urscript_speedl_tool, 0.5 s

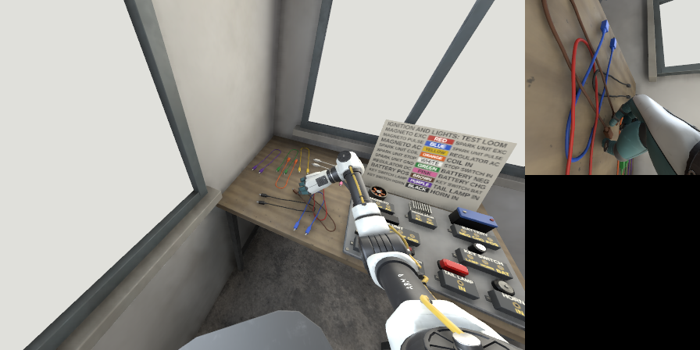R 195 579 538, -32 79 53, -85 0 -52, 13, tips 14 27 124, 15 67 125, 6 44 75, -10 40 66, -21 39 60. Base. Camera 592, 1 67 74, 100 -1 0

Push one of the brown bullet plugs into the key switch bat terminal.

speedl(in_tool([0.001, -0.002, -0.003, 0.00, 0.00, 0.00]), a=5)
rq_move(244)
set_thumb([-0.001, 0.011, -0.001])
set_index([0.001, -0.014, 0.000])
set_middle([0.000, 0.000, 0.000])
set_ring([0.000, 0.000, 0.000])
set_little([0.000, 0.000, 0.000])
set_base([0.000, 0.000, 0.000])
